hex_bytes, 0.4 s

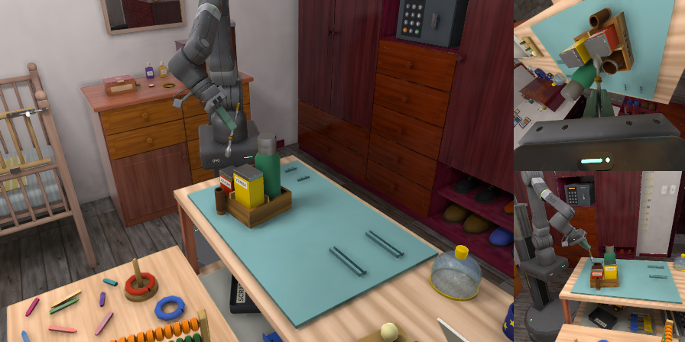R -94 442 1107, 57 77 -29, -24 49 84, 6. Camera 1468, -2 47 88, 100 4 0

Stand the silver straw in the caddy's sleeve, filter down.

A7459E7DA7F7665E52FFF
